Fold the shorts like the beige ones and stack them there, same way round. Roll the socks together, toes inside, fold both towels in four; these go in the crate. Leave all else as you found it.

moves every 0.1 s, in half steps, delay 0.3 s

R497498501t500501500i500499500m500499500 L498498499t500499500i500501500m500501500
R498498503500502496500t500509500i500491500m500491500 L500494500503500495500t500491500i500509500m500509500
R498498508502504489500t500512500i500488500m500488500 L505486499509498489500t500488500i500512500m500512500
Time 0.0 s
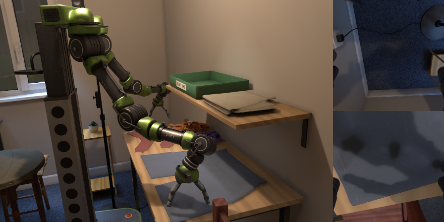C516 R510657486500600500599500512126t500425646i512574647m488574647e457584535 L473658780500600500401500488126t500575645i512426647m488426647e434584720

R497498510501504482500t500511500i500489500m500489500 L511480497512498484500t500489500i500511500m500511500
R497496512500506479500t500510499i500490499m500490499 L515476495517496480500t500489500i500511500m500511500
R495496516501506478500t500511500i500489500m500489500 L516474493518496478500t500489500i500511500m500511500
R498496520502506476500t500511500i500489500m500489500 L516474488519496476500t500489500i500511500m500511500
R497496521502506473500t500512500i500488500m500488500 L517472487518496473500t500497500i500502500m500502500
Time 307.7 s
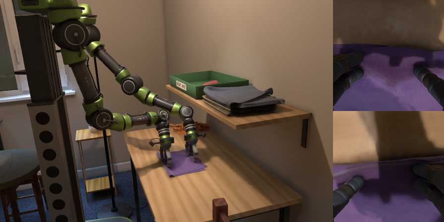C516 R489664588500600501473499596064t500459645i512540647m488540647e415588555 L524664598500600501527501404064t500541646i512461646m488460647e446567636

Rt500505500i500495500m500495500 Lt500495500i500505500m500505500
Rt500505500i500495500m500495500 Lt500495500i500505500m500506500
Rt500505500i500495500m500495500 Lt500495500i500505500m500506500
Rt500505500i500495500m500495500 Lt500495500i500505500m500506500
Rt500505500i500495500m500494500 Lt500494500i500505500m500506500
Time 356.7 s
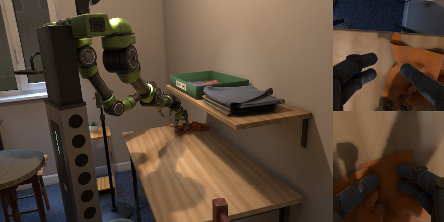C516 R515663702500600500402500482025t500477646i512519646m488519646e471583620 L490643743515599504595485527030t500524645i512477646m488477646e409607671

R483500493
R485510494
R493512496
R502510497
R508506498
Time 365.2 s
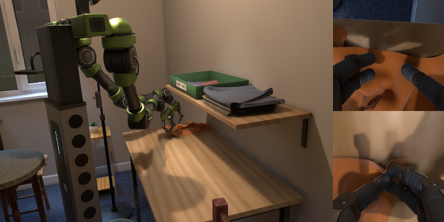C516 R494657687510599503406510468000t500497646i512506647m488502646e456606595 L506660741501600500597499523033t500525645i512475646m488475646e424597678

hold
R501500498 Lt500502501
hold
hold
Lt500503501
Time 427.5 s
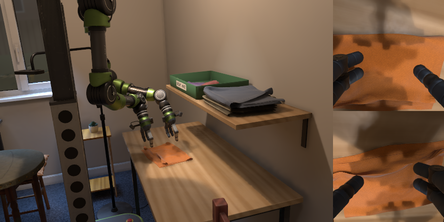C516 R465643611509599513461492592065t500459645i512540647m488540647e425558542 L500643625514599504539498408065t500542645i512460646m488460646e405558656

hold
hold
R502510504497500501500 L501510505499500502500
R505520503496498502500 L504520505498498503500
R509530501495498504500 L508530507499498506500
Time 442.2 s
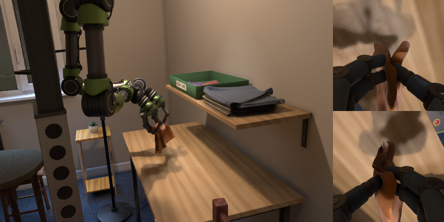C516 R476615580517598506404515525000t500487645i512504646m488502647e434558497 L485616616520598506595482474001t500509644i512490645m488494645e372558609

R517440542498484483500 L496440546500486484500
R518438545498484483500 L495438548499486486500
R517436550499484486500 L495436553498486487500
R515436553498484487500 L494436554498486487500
R515436557495484488500 L492436558499486490500
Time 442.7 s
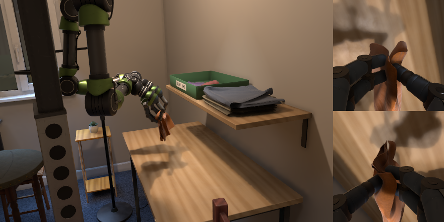C516 R481603589529595508405527513000t500487645i512504646m488502647e435558502 L485603626530595508594471483001t500509644i512490645m488494645e367557606

R514436559495484488500 L491436559499486490500
R515434562496484486500 L490434561499486490500
R515432562496484486500 L490432561497486489500
R513430561496484486500 L491428559497486489500
R512426558495484488500 L492426558497486489500
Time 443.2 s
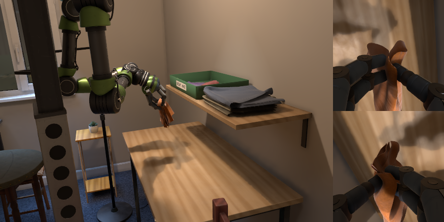C516 R485590601536593510407537501000t500488645i512504646m488502647e437559511 L484590638538592510593463493001t500509644i512490645m488494645e367556602

R513422554496484491500 L494422554498488492500
R512418551497486494500 L496418551498490496500
R510414550498490496500 L497414549
R509410549497492501500 L498410547497494501500
R508408546497492501500 L498408543
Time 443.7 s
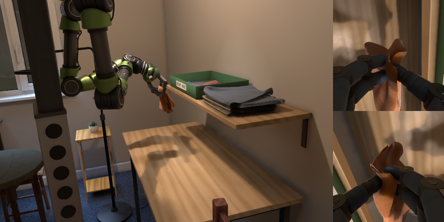C516 R488574614543589512411544489000t500488645i512504646m488502646e438558524 L483574651544589512590456503000t500509644i512490645m488494645e372557601

R507412539496494502500 L498410538499496502500
R504438525497496501500 L499436525499498502500
R501466510 L498466511499498502500
hold
hold
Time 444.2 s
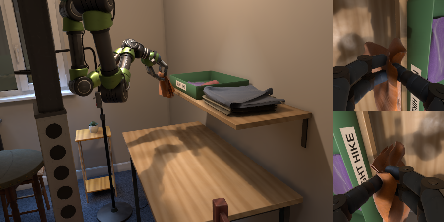C516 R490556625543589513412545482000t500488645i512504646m488502646e440554540 L482556661543589512589456508000t500509644i512490645m488494645e384559608

hold
hold
hold
hold
R501498498 L501498498
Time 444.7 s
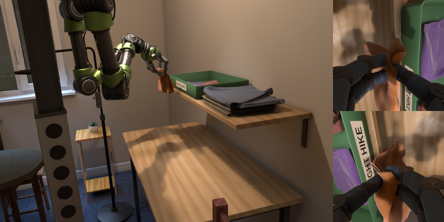C516 R491551627543590512412544481000t500488644i512504646m488502646e441553543 L482552663543590512590456509000t500509644i512490645m488494645e388559610

hold
hold
hold
L499498497
R499500497
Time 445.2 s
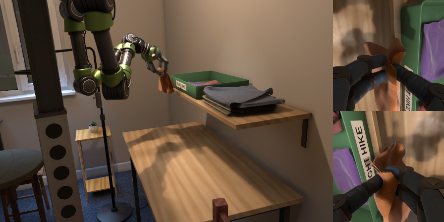C516 R491552627543590512412544481000t500488644i512504646m488502646e441553543 L483552663543590512590456509000t500509644i512490645m488494645e388559611

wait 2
R508470507497496501500 L503470506500498500500
R515440518 L509440517
R527414525499494495500 L519414523500498496500
R535410527501496487500 L530408524502498489500
R546410524503496483500 L541408524503498483500
R553414524504498481500 L549412524504498481500
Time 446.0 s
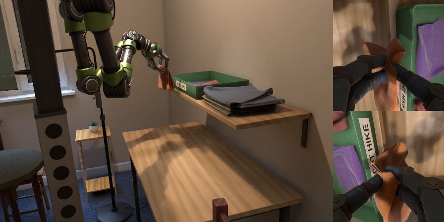C516 R492546629542590512413544479000t500488644i512504646m488502646e442552546 L484546665543590512589456509000t500509644i512490645m488494645e391559613

R560428521504498481500 L557428522505500480500
R565446519504498481500 L563448518506500482500
R571468518504498486500 L571470518
R572484519 L575486518
R578494520 L578494520
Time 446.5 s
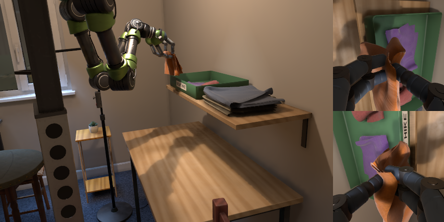C516 R504528635552584514419554478000t500488645i512504646m488502646e446546557 L494528671553584515584446509000t500509644i512490645m488494645e405556625

R581498520 L581498520
R583498521 L581498520
R581498520 L581498520
R579498519 L578498518
R576498517 L573498517
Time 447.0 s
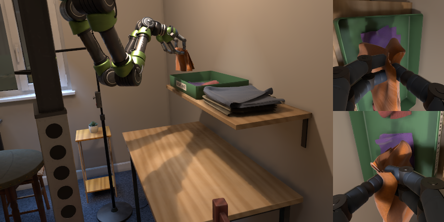C516 R521526640556581515422558478000t500488645i512504646m488502646e452543562 L511526676555582516582443509000t500509644i512490645m488494645e415552630

R570500515 L570500515499498497500
R565504515 L565504515
R562510513 L562510513
R559516514 L557516513
R556520512 L554520511
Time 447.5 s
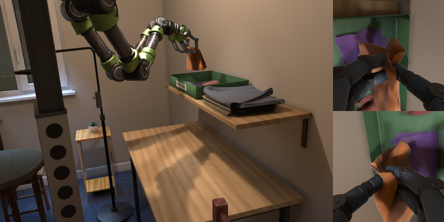C516 R537526645556581515422558478000t500488645i512504646m488502646e461538566 L528526681556582515582443509000t500509644i512490645m488494645e426547635

R551524511 L551522511501498498500
R548524509 L547524511
R543524509 L543522509
R530516504 L529514505
hold
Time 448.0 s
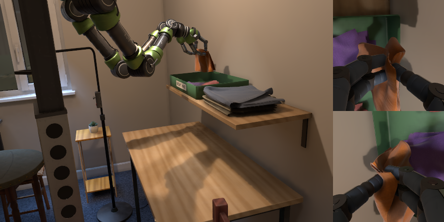C516 R550530649556581516422558478000t500488645i512504646m488502646e467534568 L540530684556581516581442510000t500509644i512490645m488494645e432543637

hold
hold
hold
L498498496
hold
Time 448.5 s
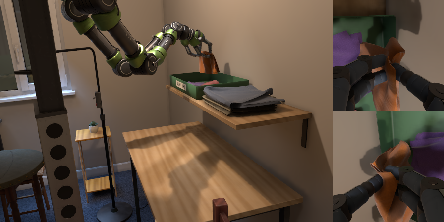C516 R555533650556581516422558478000t500488645i512504646m488502646e470532568 L545533686556581516581442510000t500509644i512490645m488494645e435542638

hold
L499498495
R499496495
hold
hold
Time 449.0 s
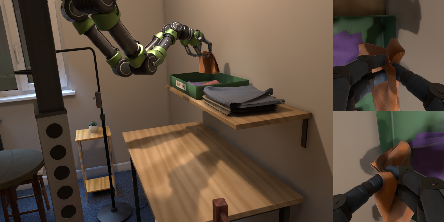C516 R555533650556581516422558478000t500488645i512504646m488502646e470532568 L545533686556581516581442510000t500509644i512490645m488494645e435542637

hold
hold
hold
hold
hold
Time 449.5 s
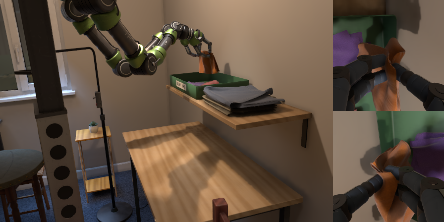C516 R555533650556581516422558478000t500488645i512504646m488502646e470532568 L545533686556581516581442510000t500509644i512490645m488494645e435542637

hold
R499506497 L499506497
R502516501 L503516499
R505526503 L505524503
R508528502 L507526504
R511530502501500498500 L510530503
R515530502 L513530501499500497500
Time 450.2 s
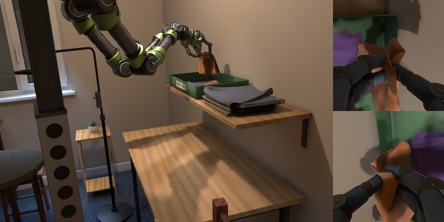C516 R555534650556581516422558478000t500488645i512504646m488502646e470532568 L545535686556581516581442510000t500509644i512490645m488494645e434542637

R520530502502500497500 L520530502
R523530504 L523530504500500496500
R525530505500500496500 L525530505501500494500
R521530503501500494500 L521530503
R504528498 L504528498503498495500
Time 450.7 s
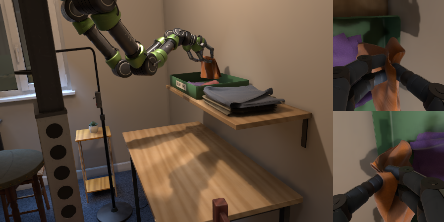C516 R559541652557581516423559478000t500488645i512504646m488502646e470532568 L548542687557581516580441510000t500509644i512490645m488494645e434542637

R483528493503500495500 L483528493
R466526487 L466526487502500497500
R456524484 L458522485500500496500
R454520483501500498500 L456520484
R456520484 L458518485501500498500
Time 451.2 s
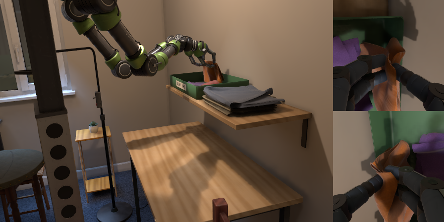C516 R561548652560578517425562479000t500488645i512504646m488502646e470533567 L550548688559579517578439510000t500509644i512490645m488494645e433543636

R460518486 L460518486
R463518488 L461518487
R466518487 L465518489499500502500
R468518488499500502500 L468518488
R469520489 L471518490500500504500
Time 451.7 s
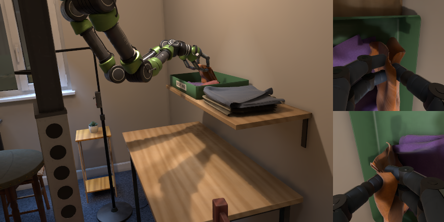C516 R551553650560578517425563479000t500488645i512504646m488502646e464539562 L541553685561578517577437510000t500509644i512490645m488494645e424549632

R474520489498500503500 L474520489
R477520491 L477518491500500504500
R482518492498500503500 L482518492
R488512493 L488512493
hold
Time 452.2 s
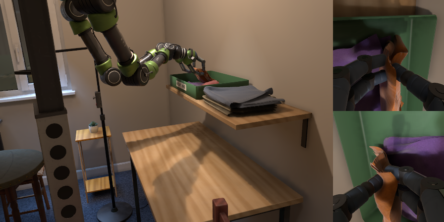C516 R545557648560579517424562478000t500488645i512504646m488502646e461542559 L535557684559579517578439510000t500509644i512490645m488494645e419552629

R498500496 L498500496
hold
hold
hold
hold
R493504496502500501500 L493504496
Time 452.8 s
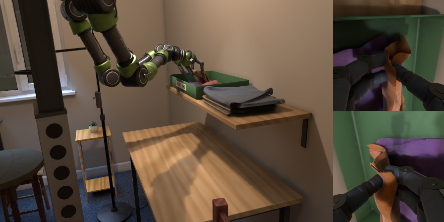C516 R543560647558580516424561478000t500488645i512504646m488502646e459543558 L533560683558579517579440510000t500509644i512490645m488494645e416553628

R487512495 L487510495499500502500
R483520493 L482518492
R482524492499500502500 L482522492
R483526493 L483528493499500502500
R485528494498500503500 L485528494
R490528494 L490528494500500504500
R494524494500500504500 L491524495
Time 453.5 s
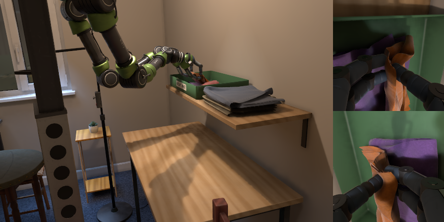C516 R541563647558580516423560478000t500488645i512504646m488502646e458544557 L531563682558580516580440511000t500509644i512490645m488494645e414554627

R496516495 L496516495
hold
hold
hold
R499496497500500504500i500490495 L501494498500500504500
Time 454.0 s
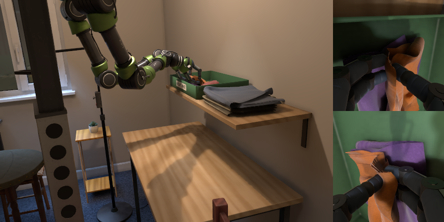C516 R539568646556581516422558478000t500488645i512504646m488502646e457545556 L529569682556581516581442511000t500509644i512490645m488494645e412554626

R501492498498500508500t500507497i500498498m500497497 L501492498497500510500t500496497i500502498m500501498
R501490498497500512500t500494500i500512501m500513500 L501490498496500514500t500509501i500491501m500489501
R501488498496500514500t500485501i500522501m500522500 L499490497496500514500t500518501i500484501m500481501
R498488496497500512500t500483502i500523501m500524501 L498488496497500512500t500519503i500483502m500481502
R494488494496500511500t500488501i500515500m500516500 L496486495497500510500t500512501i500489501
R491488495t500495500m500508500 L491488495498500508500
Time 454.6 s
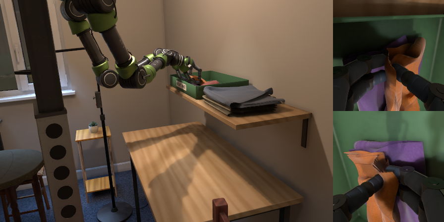C516 R539568646553584515419555477001t500488644i512506646m488505646e458544557 L529568682552584515583446512003t500510643i512489645m488491645e414554627

R491488495499500506500t500499500 L491488495499500506500m500498500
R491488495 L491488495
R493488496 L493488496499500502500
R493490496499500502500 L493488496499500502500
R493490496 L493490496
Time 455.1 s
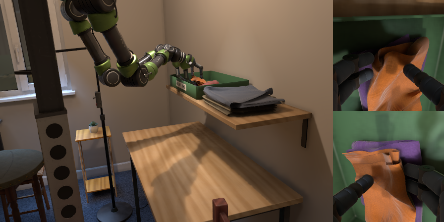C516 R538566646546588513416548476039t500472646i512527646m488527646e460543558 L528566682546588513587453513038t500528645i512473647m488473647e417552628

R493492496499500502500 L494490494501500503500
R494492494501500503500 L494492494
hold
L498496496499500502500
hold
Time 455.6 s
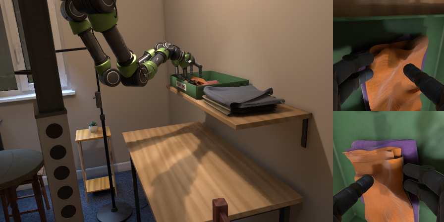C516 R537564646545589512415546476039t500472646i512527646m488527646e460543559 L527564681545589512588454513038t500528645i512473647m488473647e417552629

R499498497
hold
hold
hold
R491488495 L491488495
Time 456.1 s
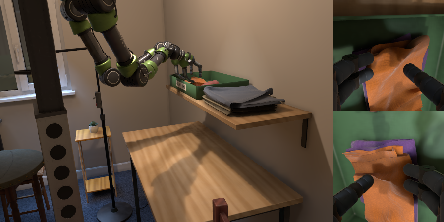C516 R537564645544589513414545476039t500472646i512527646m488527646e460543559 L526564681543589512588455513038t500528645i512473647m488473647e417552629

R485478494 L485478494
R482468492 L482468492
R482460492 L482462492
R486456492 L485454494501500498500
R491452495499500497500 L491452495
R495452497 L495450497502500497500
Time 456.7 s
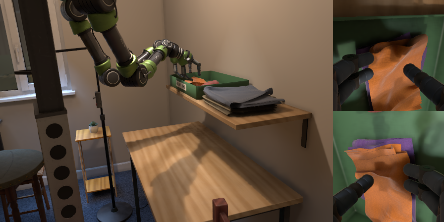C516 R534560645544589513414546476039t500472646i512527646m488527646e459543559 L524560680544589512588455513038t500528645i512473647m488473647e417552629

R495452497500500496500 L498452496
R498456496 L496456495500500496500
R496462495 L496462495
R498474496501500498500 L498474496
hold
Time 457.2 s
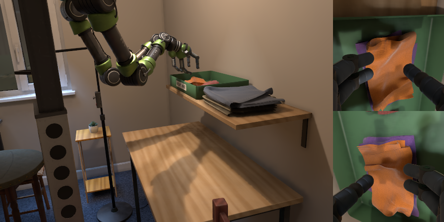C516 R533550645545588513415547476039t500472646i512527646m488527646e459542560 L523551680545588513588453513038t500528645i512473647m488473647e418552630

L499494497
hold
hold
R486494492t500492500i500508500m500508500 L488492497503502499500t500508500i500492500m500491500
R472488488503502499500t500483500i500517500m500517500 L475488499503504499500t500517500i500483500m500483500
R458484485503504499500t500476500i500524500m500524500 L461484500504506500500t500524500i500476500m500476500
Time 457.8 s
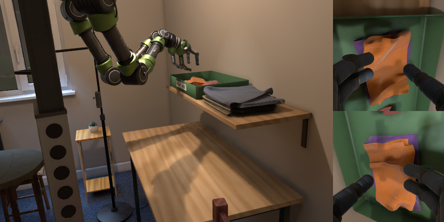C516 R533547644546588513416548476039t500472646i512527646m488527646e459541561 L523547680546588513587452513038t500528645i512473647m488473647e419551631

R449484484503506499500t500473500i500527500m500527500 L456484500504506500500t500527500i500473500m500473500
R446486482503506499500t500474500i500526500m500528500 L452486500504506500500t500527500i500476500m500472499
R441488482504506500500t500480500i500520500m500520500 L449488500504508500500t500520501i500476499m500480500
R439490481504508500500t500487500i500513500m500513500 L446490501505508499500m500486499
R435494481504508500500t500491499i500509499m500508499 L443494502504510500500t500508499m500492499
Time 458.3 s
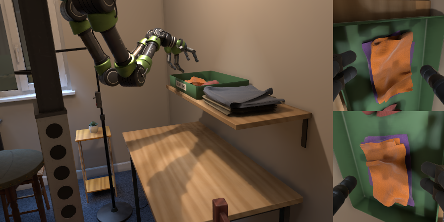C516 R526544643547587513415549478093t500445646i512554647m488554647e456543560 L517544680547587513587452509092t500556646i512446647m488446648e417552630

R433496480503508502500t500495499 L442498501503508502500i500497500
R433502480502508504500 L441500502502506504500m500498500
R433506480501506505500i500501500m500501500 L442506501501506505500
R436510479501506505500 L443510502501506505500
R438516480501506505500 L446514501501506505500
